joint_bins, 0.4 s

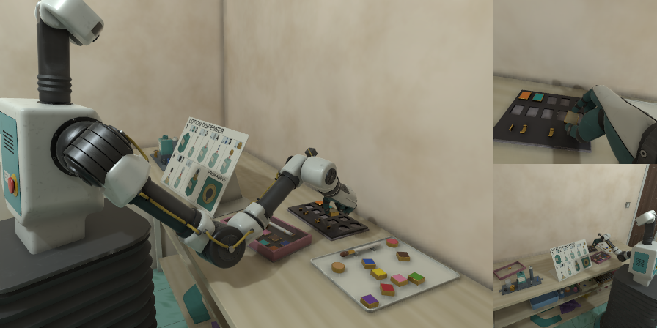R joints 43 16 84 18 -75 38, 675 -319 71, 26 40 -88, 86 -51 2, 13, tips 15 27 124, 15 64 125, 6 45 63, -10 43 56, -22 42 51. Torso joints 256. Base. Camera -221 -853 534, 67 68 -30, 72 -70 1

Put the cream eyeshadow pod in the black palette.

166 106 58 115 166 78 0 128 128 128 128 128 128 128 128 128 128 128 128 128 128 128 128 128 128 128
